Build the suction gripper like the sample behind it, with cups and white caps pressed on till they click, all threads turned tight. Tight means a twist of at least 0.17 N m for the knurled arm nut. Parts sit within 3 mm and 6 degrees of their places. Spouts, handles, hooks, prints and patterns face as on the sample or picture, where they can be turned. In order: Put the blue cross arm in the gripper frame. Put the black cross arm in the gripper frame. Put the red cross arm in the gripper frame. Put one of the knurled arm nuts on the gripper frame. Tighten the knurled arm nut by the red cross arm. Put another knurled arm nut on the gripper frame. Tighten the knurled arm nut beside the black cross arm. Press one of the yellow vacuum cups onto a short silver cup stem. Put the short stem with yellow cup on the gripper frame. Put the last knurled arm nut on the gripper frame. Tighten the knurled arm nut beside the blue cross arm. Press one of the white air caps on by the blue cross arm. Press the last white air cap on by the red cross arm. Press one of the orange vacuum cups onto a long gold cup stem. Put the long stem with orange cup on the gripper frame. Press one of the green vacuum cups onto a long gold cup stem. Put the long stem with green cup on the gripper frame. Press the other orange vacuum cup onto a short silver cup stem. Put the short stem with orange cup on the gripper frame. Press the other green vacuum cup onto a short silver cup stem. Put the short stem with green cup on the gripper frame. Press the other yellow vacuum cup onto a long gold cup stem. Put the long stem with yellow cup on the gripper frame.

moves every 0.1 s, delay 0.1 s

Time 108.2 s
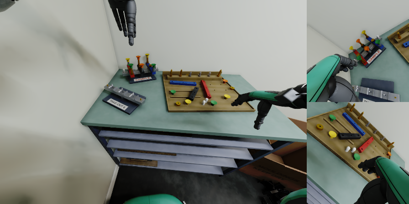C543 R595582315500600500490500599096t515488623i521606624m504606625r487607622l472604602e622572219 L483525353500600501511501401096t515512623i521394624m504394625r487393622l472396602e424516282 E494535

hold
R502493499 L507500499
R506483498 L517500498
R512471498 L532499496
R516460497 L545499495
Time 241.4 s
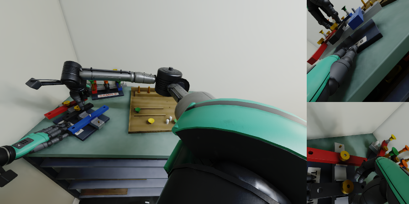C536 R418591347501600500445501583034t508520624i523569626m506569625r490540566l479539560e516546340 L406623310505595531475531408029t555396574i526357597m504346601r482356598l461379588e406573191 E445531

R487502472
R512503486t506506499i500501500 Lm502527522
R533502510t501501500
R530502527m500498500 Li500514514r500502502
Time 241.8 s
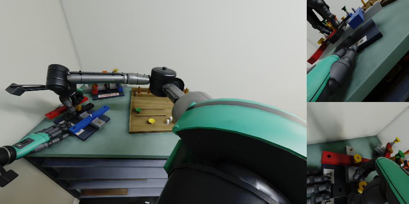C536 R421591342500600501444499583034t516525624i524571626m507576627r490540566l479539560e519546341 L407624310505595531475531409030t555396574i527356596m505346601r483355597l461379588e407573192 E445531

R509503530m499493498 Li500514514
R483502517i499495499 Lr500502503
R464502495e466497492 Lr500502503
R469502479i500499500
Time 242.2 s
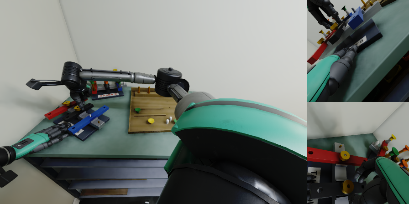C536 R418591347501600500445501583035t508519625i523569625m506569625r490540566l479539560e516546340 L406624310505595531475531408030t555396574i527356597m504346601r482355597l461379588e406573191 E445531

R487502472t507505500m500501501 Lm501528523
R513503487t505506499 Li501515514
R534502510t501502499 Li500515514m501529523l500501501
R530502527 Ll499498497
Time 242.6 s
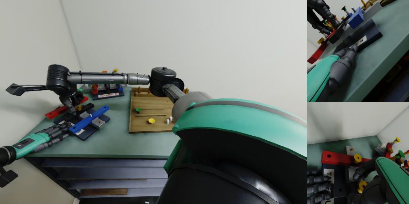C536 R421591342500600501444499583034t516525624i524571626m507576627r490540566l479539560e519546341 L406624310505595531474532409030t555396574i527356597m505346601r483355597l461379588e407573192 E445531

R509504530t499499500m500493498 Li500515513
R483502517i499495499 Lr500502502
R464502495i500499500e468497493 Li501513512m501529522
R469502479 Li501513512
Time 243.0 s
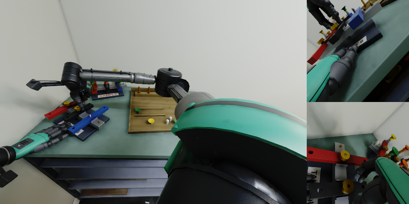C536 R418591347501600500445501583035t508519624i524569625m507569625r490540566l479539560e516546340 L406623310505595531475531408029t555396574i526357597m504346602r482355598l460379588e406573191 E445531

R487502472t508505500 Lm502529522l500498497
R512502487t505506500
R534502511t501502500
R530502527m499499500
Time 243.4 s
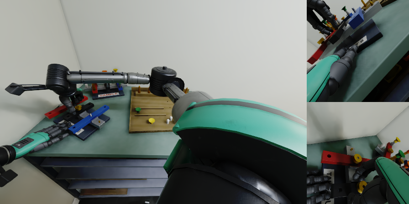C536 R421591342500600501444499583033t516525624i524571626m508575627r490540566l479539560e519546341 L407623310505595531474532409029t555396574i527357597m505346601r483355597l461380588e407572192 E445531

R509503530
R482502516
R464502495e467497492
R469503479e470497492
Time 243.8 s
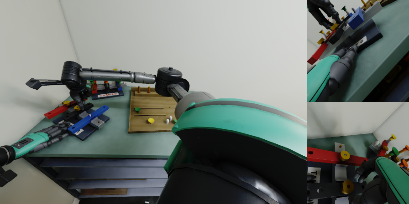C536 R418591347501600500445501583035t507520624i524569626m506569625r490540566l479539560e516546340 L406623310505595531475531408029t555396574i527357597m504346601r482355598l461380588e406573191 E445531

R487502472t508505500
R512503486t506507500
R533502510t501502500
R531502527
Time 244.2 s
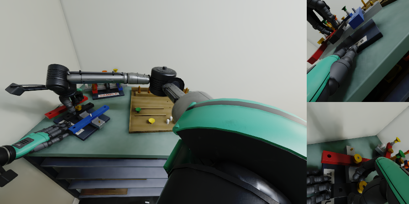C536 R421591342500600501444499583033t516525624i524571626m507575627r490540566l479539560e519546341 L407623310505595531475532409029t555396574i527357597m505346601r483355597l461380588e407573192 E445531

R509503530t499499500
R482502517i499495499 Li500513512m500529522
R464503495i500499500e467497492 Li500513512
R469503479
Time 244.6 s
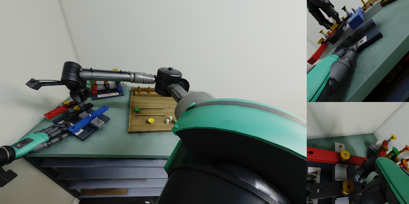C536 R418592347501600500445501583034t507519624i524569625m506569625r490540566l479539560e516546340 L406623310505595531475531408029t555396574i526357597m504346601r482355598l461379588e406573191 E445531

R488502472t508505500
R513502486t506507500 Lm502528522
R533502510t502502500
R530502527t500501500
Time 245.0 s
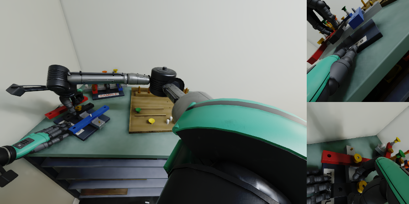C536 R421591342500600501444499583033t516525625i525571626m507575627r490540566l479539560e519546341 L407623310505595531474532409029t555396574i527357597m505346601r483355597l461379588e407573192 E445531

R509503530t499499500
R483502517i498495499
R464502495e466497492
R471502483 Lm502528522
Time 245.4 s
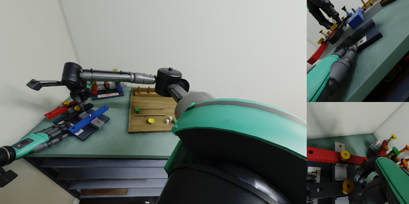C536 R418592347501600500445501583034t508520624i523569625m506569625r490540566l479539560e516546340 L406623310505595531475531408029t555396574i526357597m504346601r482355597l461379588e406573191 E445531

R493501482t508505500i500501500
R510503494t506508499 Li501513513m502527522
R513503504t502503500
R507503508t500501500
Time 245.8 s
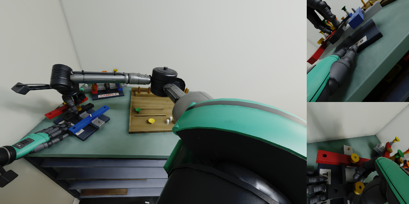C536 R419592343500600500445500583029t516525624i523570625m506569625r490540566l479539560e516546341 L406624310505595531475531408030t555396574i527356596m504346601r482355597l461379588e406573192 E445531

Rt499499500 Li501513513
Li501512512
R498502502 Ll500501500
Li501512512
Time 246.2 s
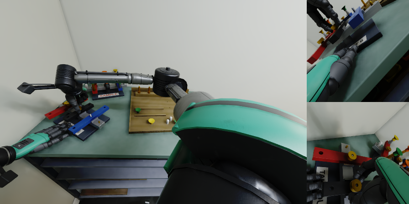C536 R420592344500600500445500583030t515524624i523570625m506569625r490540566l479539560e517546341 L406624310505595531475531408030t555396574i527356596m505345600r483355597l461379588e406573192 E445531

Lm501528523l499498497
Ll499496495
Li500512511
R499503502
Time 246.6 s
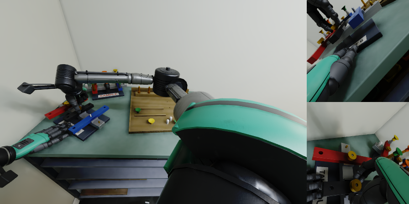C536 R420592344500600500445500583030t515524624i523570625m506569625r490540566l479539560e517546341 L406624310505595531475531408030t555396574i527356596m505345600r483355597l461380589e406573192 E445531

Li500512512r499503503
Li500514513m501529523
hold
R496501502
R484500503
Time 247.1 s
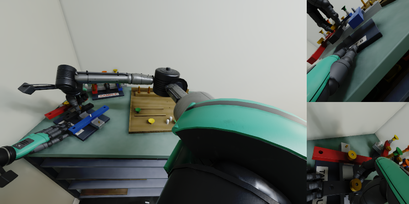C536 R420592344500600500445500583030t515524624i523570625m506569625r490540566l479539560e517546341 L406624310505595531475531408030t555396574i527356596m504346601r482355597l461380588e406573192 E445531

R474499501 Lr500503504
R484500491
R504501484 Lm502529523
R526502499 Li501514513
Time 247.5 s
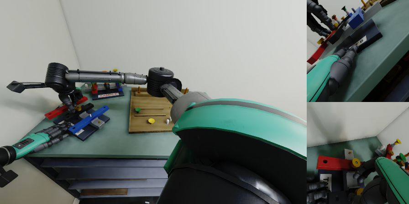C536 R415592341500600500445500583031t515524624i523570625m506569625r490540566l479539560e513547339 L406624310505595531475532409030t555396574i527356596m504346601r482355597l461380588e407573192 E445531

R535502520e538497510 Lr500502503
R521503531
R495503526i499495499 Lr500503503
R471501506 Lr501506506
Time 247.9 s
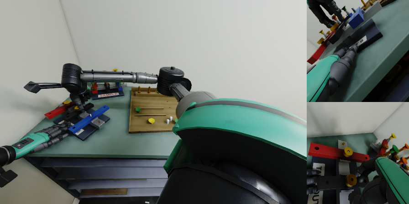C536 R424591347500600500445500583031t515524624i524571626m506569625r490540566l479539560e520546341 L406623309505595531475531408029t555396574i527357597m504346601r482355598l461379588e406573191 E445531

R463502486 Lr501505505
R477502474 Lr500502501
R499502477t509509500 Lr500502501
R525503498t503504500e524497507
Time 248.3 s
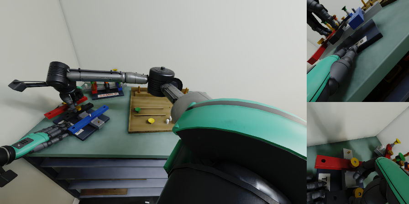C536 R415591341500600500444500583032t514523624i523569625m506569625r490540566l479539560e513546340 L406623310505595531475532409029t555396574i527357597m505346601r482355598l460379588e407573192 E445531

R536502520t500501500 Lr500503503
R521503530 Lr500503504
R495503525m500497499
R471502506 Li500513512
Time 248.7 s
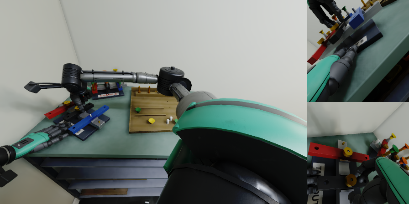C536 R423591347500600500445500583030t515525624i524570625m506569625r490540566l479539560e520546341 L406623310505595531475531408029t555396574i527357597m504346602r482356598l460379588e406573191 E445531

R463502486 Lr500502502
R477502474t504502500
R499502477t509509500e497498499 Lm502529522r501501502l500501501
R525503498e524497507 Lr501502502l500498497
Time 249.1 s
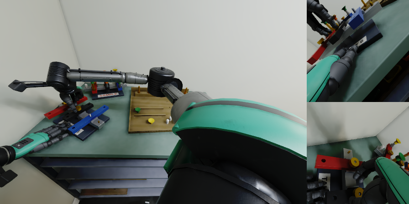C536 R415591341500600500444500583031t514523625i523569625m506569625r490540566l479539560e513546340 L406623310505595531475532409029t555396574i527357597m504346601r482355597l460379588e407573192 E445531

R536501520t501501500e539498510
R521503530t499500500e525500506 Lr500501501
R495503526t499499500e500500500 Lr500502502
R470502506
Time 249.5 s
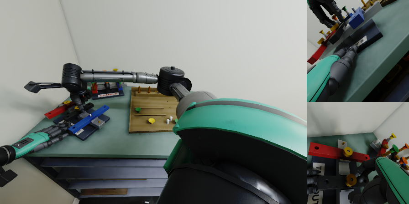C536 R424591347500600500445500583030t515525624i524570625m506569625r490540566l479539560e520545341 L406623310505595531475531409029t555396574i527357597m504346602r482355597l461379588e406572191 E445531

R463502486
R477501474
R499501476t510509500 Li501512512
R524502498t503504499 Lr500502503
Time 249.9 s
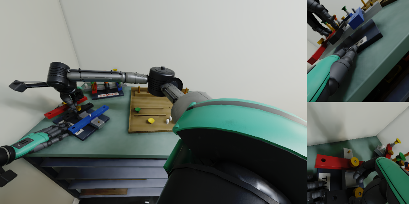C536 R415591341500600500444500583032t514523625i523569625m506569625r490540566l479539560e513546340 L406623310505595531475532409029t555396574i527357597m505346601r483355597l461379588e407573192 E445531

R536502520t501501500e537498509
R521503531t499500500e526497506 Lm501529523r500502503
R496503525
R471503506 Li500512512r500501501
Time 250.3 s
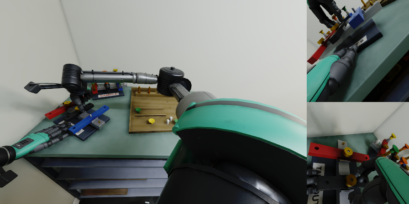C536 R423591347500600500445500583030t515525624i524570625m506569625r490540566l479539560e520546341 L406623310505595531475531408029t555396574i527356597m504346601r482355598l461379588e406573191 E445531

R463502486 Lr500501501
R477502475
R498501476t511508500 Li500513512
R524502497 Lm501529523r500502502
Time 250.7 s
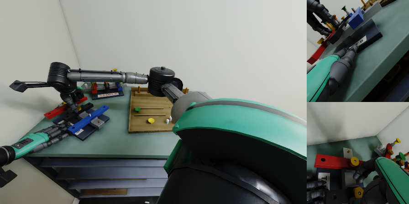C536 R415591341500600500444500583031t513523625i523569625m506569625r490540566l479539560e513546340 L406623310505595531475532409030t555396574i527356596m504346601r482354597l461379588e406573192 E445531

R535502519t501501500e536497509 Li500513512m501529523
R518503524
R495503516m499494499
R484503502m500499500 Li500513512r500502503l500501501
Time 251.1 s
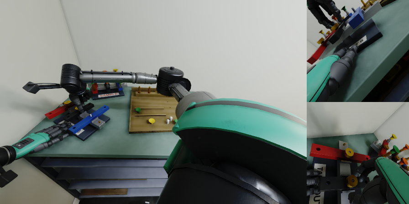C536 R423592346500600500445500583030t516525624i524570625m506569625r490540566l479539560e519546341 L406623310505595531474531409030t555396574i526356596m504346601r482355597l461379588e406573191 E445531

R488503494 Ll499498497
R495503495
Lr500502502
hold
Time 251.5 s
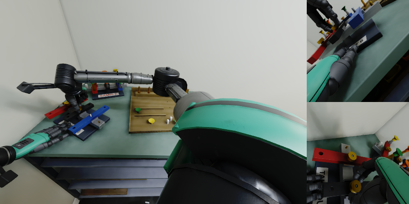C536 R420592344500600500445500583030t515524625i523569625m506569625r490540566l479539560e517546341 L406623310505595531475531409030t555396574i527356596m504346601r482355597l461380588e406573192 E445531

Li501513513r500501501
Rt500503500i500498500m500497500 Lr500502501
Rt500508500i500493500m500492500 Lr501502502
R498502502t500511500i500489500m500489500 Li500514513r501503503
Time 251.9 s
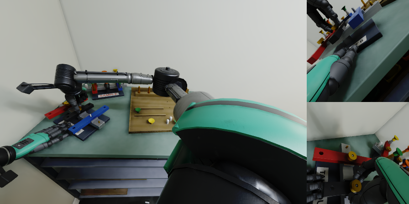C536 R420592344500600500445500583027t516526625i523568625m506568625r490540566l479539560e517546341 L406623310505595531475531409030t555396574i527356596m504346601r482355597l460379588e406573192 E445531

Rt500502499i500498500m500499499
Rt501512496i499498499m500495497r500500499l500501498 Lr500503503
Rt502524490i498493496m499490494r500500497l500500497
R498502502t503532486i498487495m499485493l501500497
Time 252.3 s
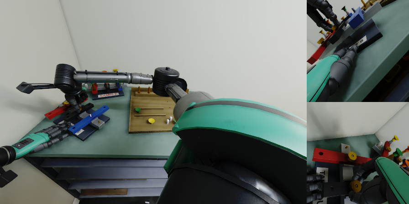C536 R419592344500600500445500583020t516530624i523565625m506565625r490540565l479539559e517546341 L406623310505595531475531409030t555396574i527356597m504346601r482355597l460379588e406573191 E445531

Ri498486495m499484493r500500497l501500497 Lr500503503
Rt503531486i498485495m499482492r500500497 Lr500503504
Rl500500498 Lr501504504
Rr500500497l500500498
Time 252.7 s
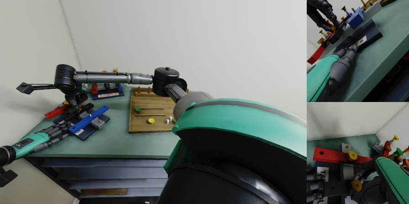C536 R419592344500600500445500583018t516532624i523564625m505565625r490540561l479539555e517546341 L406623310505595531475531409030t555396574i527356597m504346601r482355597l460379588e406573192 E445531

R498501503500502500500t502531486l500500498 Lr500503503l500501501
R498501503500508500500 Lr500504504l500498497
R498501503500515499500r500501498l500501498 Lr500504505
R498501503500520499500 Li501514513
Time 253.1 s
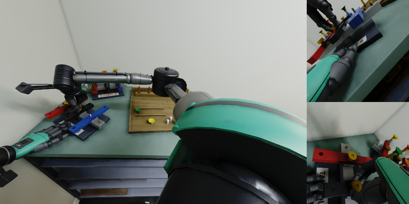C536 R419592344500600500451500587017t515531624i523563624m505565625r491540559l479539553e514546340 L406623310505595531475531409030t555396574i527356597m504346601r482356597l461380589e406573192 E445531

R498501503500521500500
R499501503500521500500t505532486r499501499l500501499e483497494 Lr501503504
R499501503500519500500
R499501503500515499500 Li500514513
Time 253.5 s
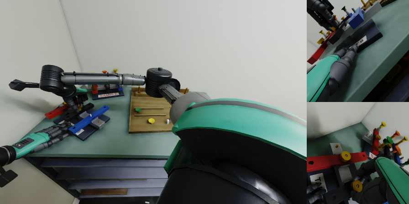C536 R419592344500600500478500597017t512531624i523562624m505565625r490541557l479541552e508546338 L406623310505595531474531409029t555396574i527356597m505346601r483355598l461379588e407573192 E445531

R500501503500510499500t508532486i498488496r500501499l500501499 Lr500502502
R500501503500508499500
R500501503500507500500
R500501503500507500500 Lr500503503
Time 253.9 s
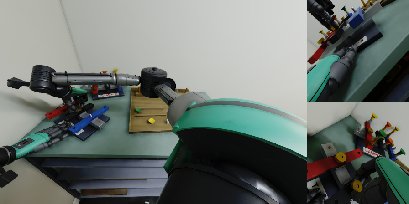C536 R419592344500600500492500600017t511531623i523562624m505565625r490542556l478542551e505546336 L406624310505595531474531409030t555396574i527356597m505346601r483355597l461379588e407573192 E445531

R500501503500507499500
R500501503500508499500t510532486r500501499
R500501503499508500500
R500501503499507500500
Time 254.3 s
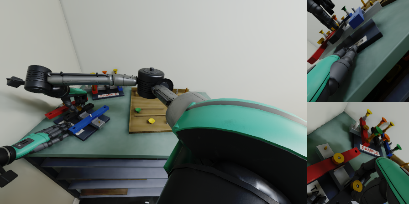C536 R419592344500600501502499600017t511531623i523562624m505565625r490543556l478542551e502547335 L406624310505595531474531409030t555396574i527356597m505346601r483355597l461379588e407573192 E445531

R500501503500507499500 Lm501529523r499503503
R500501502500508499500 Li499515513
R500501502500508499500t512532485m500481491
R500501503500507500500
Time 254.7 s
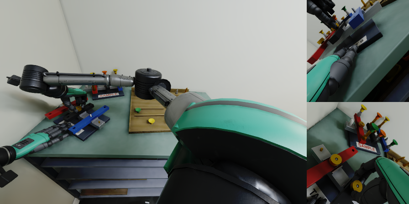C536 R419592344500600500511500599017t511531623i523562624m505566625r490543555l478542551e500547334 L406624310505595531474532409029t555396574i527357597m505346601r482355597l461379588e407573192 E445531

R500501503500507500500 Ll500501501
R499501502499507499500 Lr500503503l499498497
R499501502499508499500 Li500515514
R499501502500508500500t514533485 Lr500503504
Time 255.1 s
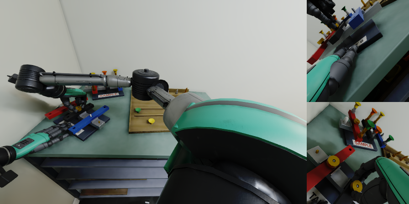C536 R419592344500600500520500598017t511531623i523562624m506566625r490543555l478542551e497547332 L406623310505595531474532409029t555396574i527357597m504346601r482356598l461380589e406573192 E445531

R500501502500508500500
R500501502500507499500e495495497
R499501503499507499500 Li500515513r500503503
R499502502500498500500e502503501 L499501502500500500500
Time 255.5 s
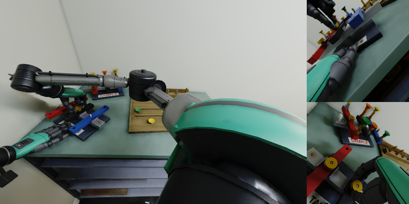C536 R419592344501600500529499596017t511531623i524561624m506566625r490543555l478542551e495546331 L406623310505595531474532409029t555396574i527357597m504346601r482355598l460379588e407573191 E445531

Li500514513
Rt515533485i498488495 Lm501526518r500499499
Li499507506m500519512r500497497
Li499506505m500515510
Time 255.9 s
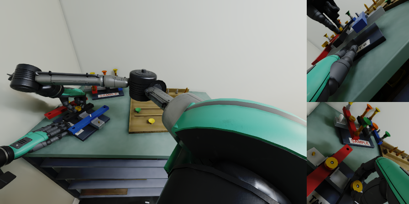C536 R419592343500600501526499596017t512531624i524561624m506565625r490543555l478542551e497548331 L407621311506593536475537410019t555396574i527367607m505357612r482357600l460379588e407573190 E445531

R499501502t507518494i498494498m500490496 Li499504504m500515510
Rt499500500i499500500m500500501 Li499503502m500514509
R499500502t499499500i500501500m500501500 Li499502501m500512508
Rt500499500i500502500m500501500 Li499500500m500511508
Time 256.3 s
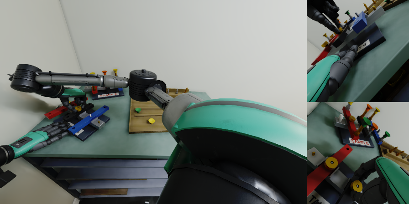C536 R419592344500600501527499596020t511529624i524561624m506566626r490543555l478542551e496548331 L407621311506593536475536410020t555396574i526366607m505356611r482355598l460379588e407573190 E445531

Rt501499499i500503500m500502499 Li499499500m500511507
Rt501499499i500503500m500503499 Li500499499m500510507
Rt503493500i500508501m500507500r500498504l500499503 L499509498i500499499m500509507l500501501
Rt504492501m500505501r500499503 Li500499498l500498497
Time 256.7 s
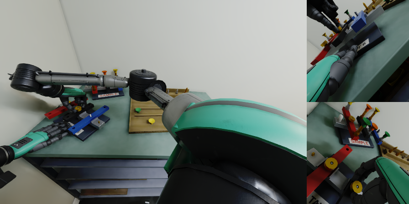C536 R419592344500600501527499596025t511527623i524565624m506569625r490543556l478542551e497547331 L407622310506594535474535410022t555396574i526363604m505354609r482355598l460379588e407573190 E445531

Rt503495501m500502501r500498507l501498506 Li500498498m500508507
R500500499i500502500r500499504l500499503 Li500497497m500508507
Rt500501500i500501500 Li500495495m500507506
Rm501500499r500500502l500500502 Li500496495m500506506
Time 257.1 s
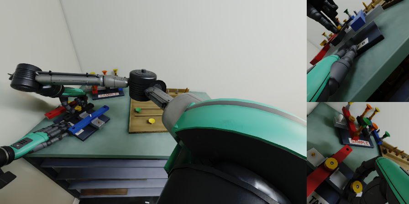C536 R419592343500600501527499596036t515521624i524571625m506572626r490541562l478540556e497547331 L407622310506594534475535410025t555396574i526360600m505351607r482355598l461379588e407573190 E445531

R500501500 Lm500505505
Rr500500502 Li501499499m500505505
R500499500t500499500i500502500m500501500r500500502l500500502 Lm499504504
R501491501500499500500r500500502e503491502 Lm499504504
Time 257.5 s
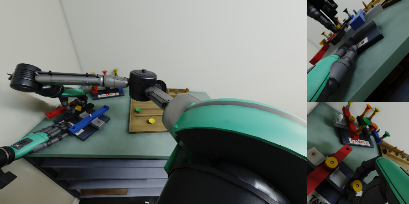C536 R419592343500600501527499596036t515521624i524571625m507572625r490541564l478540558e497547331 L407623310505594534475534409028t555396574i527356596m505349605r482355598l461379588e407573190 E445531

R505481503500497500500e507483505 Lm499503504
R520477508499492500500m500501500l501499501e527483515
R536480515499486500500e548489523 Lm500504504
R549487519499483500500e561495524 Lm500506506
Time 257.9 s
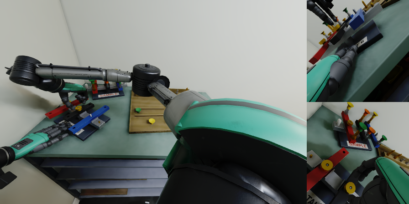C536 R425584345500600500519500598038t515521624i524573625m506573625r490541566l478539559e508541337 L407623310506594533475534409029t555396574i527356597m504347603r482355598l461379588e407573190 E445531

R553493519499483500500e567498519
R554498517499483499500 Lm500504504
R554501516500483499500 Lm500503503
R554503515500483500500
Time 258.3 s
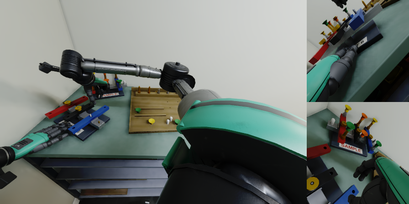C536 R446582353500600500494500600038t515521624i524573625m507574625r490541566l479539560e536542343 L406623310505594533475534409029t555396574i527356597m504348603r482355598l461379588e407573190 E445531

R554504514499482500500 Lm500503503
R555504513499482500500
R556505513499483500500
R556506512499484500500 Ll500501501
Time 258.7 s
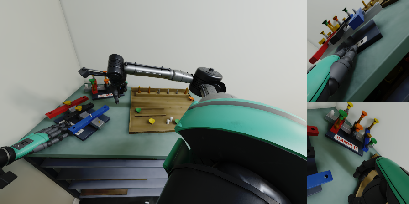C536 R469583359499600500468500595038t515521624i524573625m507574625r490541566l479539560e567542336 L407623310506594533475533409029t555396574i527356597m504347602r482355598l461379588e407573190 E445531

R555506511500483500500 Ll499498497
R555506510500483500500
R555507509500483500500
R555508509499483500500e543501450
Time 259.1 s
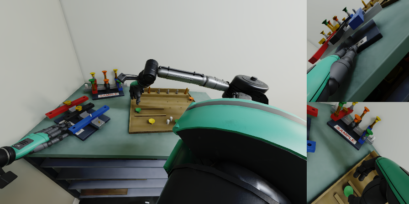C536 R492586363500600500446499584038t515521624i524573625m507574625r490541566l479539560e591540317 L407623310506594533475533409029t555396574i527356596m504347602r482355598l460380588e407573190 E445531

R555508508499483500500e534503452
R555508507500483500500e526504455 Lm501503504l500498497
R556508507500482500500e521504459
R556509506500482500500e516508463
